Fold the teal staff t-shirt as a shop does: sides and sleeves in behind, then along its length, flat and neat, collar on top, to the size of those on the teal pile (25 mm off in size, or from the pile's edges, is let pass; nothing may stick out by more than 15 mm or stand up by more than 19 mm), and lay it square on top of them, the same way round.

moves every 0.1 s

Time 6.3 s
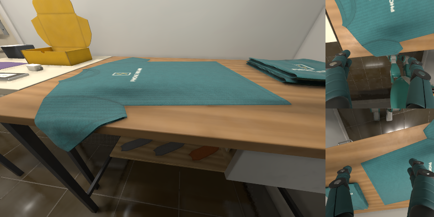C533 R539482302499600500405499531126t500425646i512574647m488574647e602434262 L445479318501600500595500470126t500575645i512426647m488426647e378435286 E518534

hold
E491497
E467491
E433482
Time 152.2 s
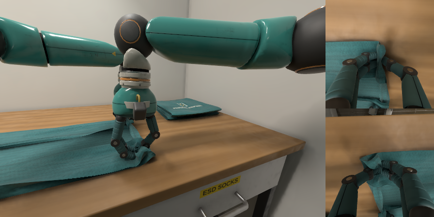C515 R480542307494600498406494466002t500490642i512509644m488508644e558486300 L462541355495600499594505534004t500511643i512490644m488490644e418484298 E500515

R498504499t500522488i500484493 Lm500518492
R499504499
hold
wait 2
R498501499 L497500500
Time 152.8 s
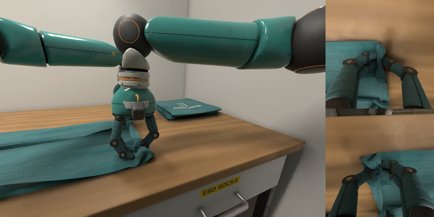C515 R480542307494600498406494466001t500490642i512509644m488508644e558486300 L462541355495600498594505534004t500511643i512490644m488490644e418484297 E500515

R496497498501500500500 L495496499500500499500
R493490496502500500500 L492489497501500498500
R490482495503500500500i500483492 L490482495502500497500
R487476495504500500500m500484492 L487477494502500496500
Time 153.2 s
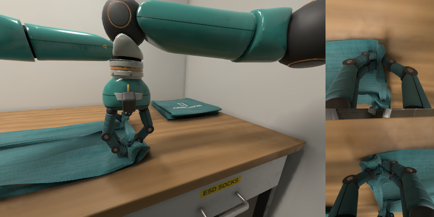C515 R477536305494600501406495465000t500492642i512510644m488508644e555484300 L458535353498600501594501534003t500511643i512490644m488490644e413482296 E500515

R485473494505500501500 L485475494502500496500
R483473493505500501500 L483474493503500496500
R482473493506500500500 L482474493503500495500
R481474492506500500500e481479500 L481475492503500495500
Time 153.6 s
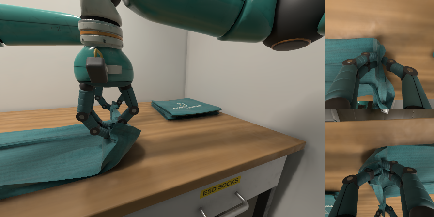C515 R469524303493599510406497465000t500492642i512510644m488508644e548477301 L451523351505600505594493534003t500511643i512490644m488490644e401478292 E500515

R480475491506500501500 L480475492504500495500
R480477491505501501500 L480477491504500495500
R480479491505501501500 L479479491504501495500
R481481492505500501500 L481481492504501495500
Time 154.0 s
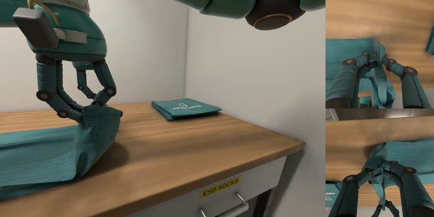C515 R460515299492598518406498466000t500492642i512510644m488508644e539469300 L442513347512598512593484533003t500511643i512490644m488491644e390474285 E500515

R483484493505500501500 L483484494503500496500
R488489495 L488488496502500497500
R493493497502500500500 L493493497501500498500
L497497499
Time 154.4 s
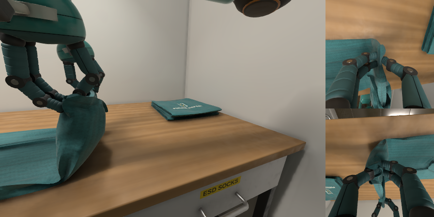C515 R456510297491597522406500466000t500492642i512510644m488508644e533465299 L438509345516597515592479532003t500511643i512490644m488491644e383472280 E500515

R499499500
L500500500
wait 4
R500500500
R498498499 L497498499501500499500
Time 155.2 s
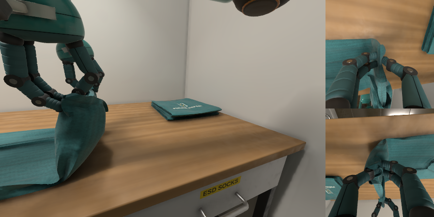C515 R455510297491597522406500466000t500492642i512510644m488508644e533465299 L437509345516597515592479532003t500511643i512490644m488491644e383472280 E500515

R494494497501500500500 L494494497
R488489495 L488489495502501498500
R484485493502500501500 L483485494503501497500
R480481492502500501500 L479481492503501496500
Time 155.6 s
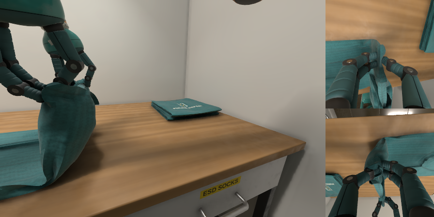C515 R450504295491597524406499465000t500492642i512510644m488508644e528462297 L432503343520596518592475531003t500511643i512490644m488491644e379470275 E500515

R477478491503500501500 L477478491503501496500
R476477490503500501500 L476477490504501496500i500517493
R476477490503500501500 L476478490504501496500
R476477490503500501500 L475477490504501495500
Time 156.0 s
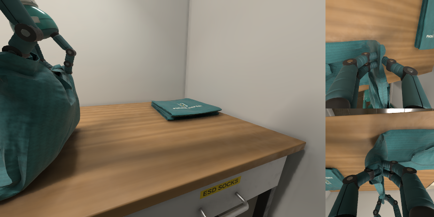C515 R439494291490595528406500466000t500492642i512510644m488508644e518455292 L421493339526594524591468528003t500511643i512490644m488491644e371466266 E500515

R476477490503500501500 L475478490504500495500
R476478490502500501500 L476478490504500496500t500476486
R476478490502500501500 L477478491504501496500
R478479491503500502500 L477479492504501495500
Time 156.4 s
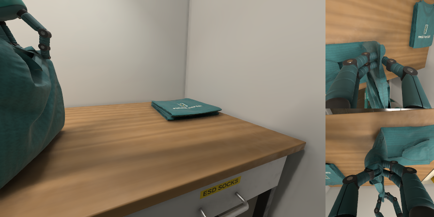C515 R429485287488594531406500466000t500492642i512510644m488508644e508448284 L411483335533590529588460525003t500511643i512490644m488491644e365461255 E500515

R480481492503500502500 L479481492503501496500
R482483493502500501500 L482484493503501497500i500517492
R485486494502500501500 L485487494503500497500
R490491496 L490491496502500498500
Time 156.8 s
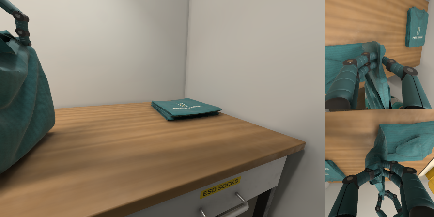C515 R422478284487593534406499466000t500492642i512510644m488508644e501443276 L404477332537587533586455522003t500511643i512490644m488491644e363456247 E500515

R494494498 L494494498
hold
R499499500 L499499500500500499500
hold
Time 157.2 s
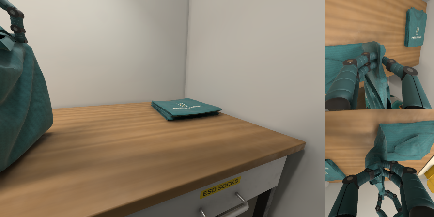C515 R421477284487593534406499466000t500492642i512510644m488508644e500442275 L402476331538586533586454522003t500511643i512490644m488491644e362455246 E500515

hold
hold
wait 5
L501500500
R501500500
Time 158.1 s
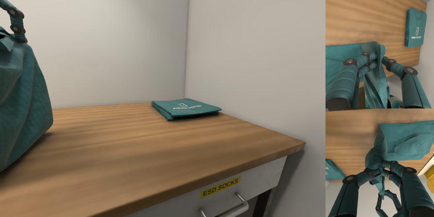C515 R421477284487593535406499466000t500492642i512510644m488508644e500442275 L403476331538586533586454522003t500511643i512490644m488491644e362455246 E500515

L501500500 B500501500
R501500500 L501500500
R502500500 L501500501 B500502500
R503500501 L503500501 B499503500
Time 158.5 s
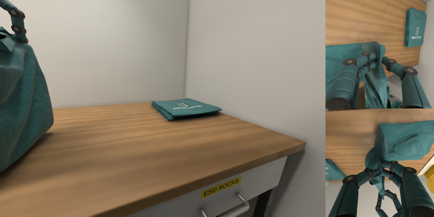C515 R421477284487593535406499466000t500492642i512510644m488508644e500442275 L403476331538586533586454522003t500511643i512490644m488491644e362455246 E500515

R503500501 L503500501 B499503500
R503500500 L503500500 B499503500
R504500501 L504500501 B499504500
R505500502 L505500501 B499505500
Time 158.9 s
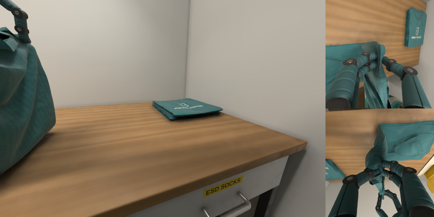C515 R423477284486593535406499466000t500492642i512510644m488508644e502442277 L405476332538586533586454522003t500511643i512490644m488491644e363456247 E500515

R505500501 L505500501 B499505500
R505500501 L505500501 B499505501
R506500501e506497504 L507500501 B499506501
R507500502 L507500502 B499506500
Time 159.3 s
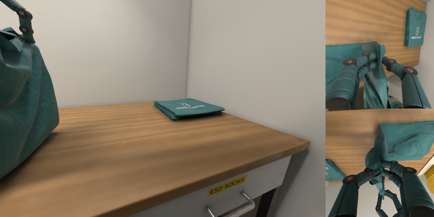C515 R425477285486593534406499466000t500492642i512510644m488508644e504442278 L407476332538586533586454522003t500511643i512490644m488491644e363457248 E500515

R507500502 L507500502 B499507500
R508500502 L508500502 B498508500
R508500502 L508500502 B498508500
R508500501 L508500501 B498508500
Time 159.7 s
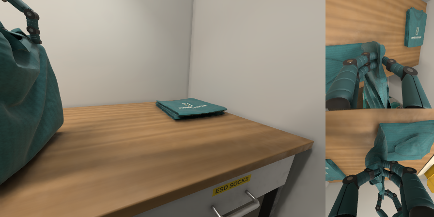C515 R429477285486593535406499466000t500492642i512510644m488508644e507442281 L411476333538586533586454522003t500511643i512490644m488491644e364458251 E500515

R509500502 L509500502 B498509501
R510500503 L510500503501501500500 B498509501
R510500502 L510500502 B498510500
R510500502 L510500502500500500500 B498510500
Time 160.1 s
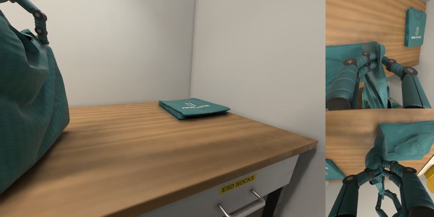C515 R433477286486593534406499466000t500492642i512510644m488508644e511443284 L415476334538586533586454521003t500511643i512490644m488491644e365459253 E500515

R511500503 L510500503 B498511500
R511500502 L512500503 B498511500
R512500502 L512500503 B498512500
R512500503500501499500 L512500503 B497512501
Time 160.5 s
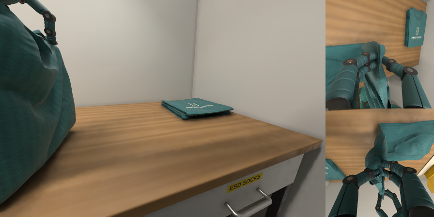C515 R438477287486593535406499466000t500492642i512510644m488508644e515443287 L420476335538586533586454521003t500511643i512490644m488491644e366460257 E500515

R512500503 L513499503 B497512501
R513500502 L513499502 B497512500
R514500503 L514500503 B498513500
R514500504500500500500 L514501503 B498514501
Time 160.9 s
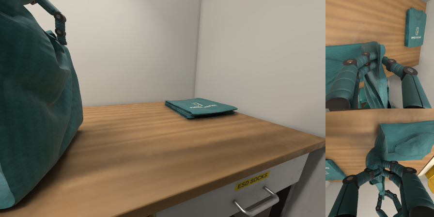C515 R443477289487593535406500466000t500492642i512510644m488508644e519444290 L426476337538586533586454521003t500511643i512490644m488491644e369461261 E500515

R513500503 L513501503 B497514501
R513500503 L513500503 B497514500
R515499502 L515499503 B497514500
R516500504 L516499504 B497514501
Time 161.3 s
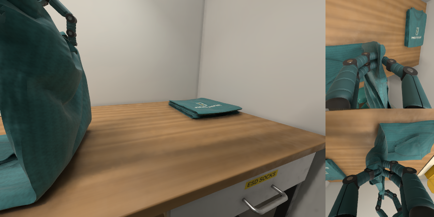C515 R450477290487593535406499466000t500492642i512510644m488508644e525445293 L432476338538586533586454521003t500511643i512490644m488491644e371462266 E500515

R515500504 L516500504500501500500 B497515501
R515500503 L515500503 B497515500
R515500503 L515500503 B496515500
R516500504 L516500504 B496516501
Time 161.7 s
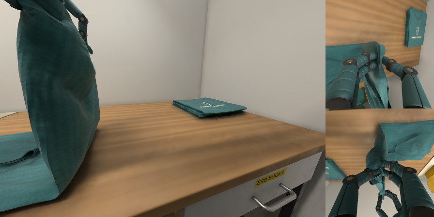C515 R456477292487593535406500466000t500492642i512510644m488508644e531446295 L439476339538587533586454521003t500511643i512490644m488491644e375462270 E500515

R517500503 L517500503 B497516501
R516500503 L516500504 B497516500
R516500504 L517500504 B497516500
R517500504 L517499504 B497516501
